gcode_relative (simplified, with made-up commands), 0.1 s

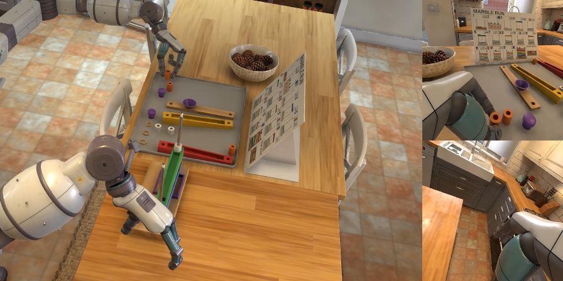R 777 -553 288, 0 0 -100, 87 -50 0, 119, tips 21 -14 152, 30 130 154, 6 130 155. L 744 485 51, -8 -56 -82, -99 13 1, 6, tips 21 -37 153, 24 -74 155, 9 -54 80. Base. Camera 816 -1384 1345, 6 75 -65, 99 3 12

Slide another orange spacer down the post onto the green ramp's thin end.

T2 G91 G1 X-0.3 Y-9.3 Z15.4 A0.0 B0.0 C0.5 S0.0
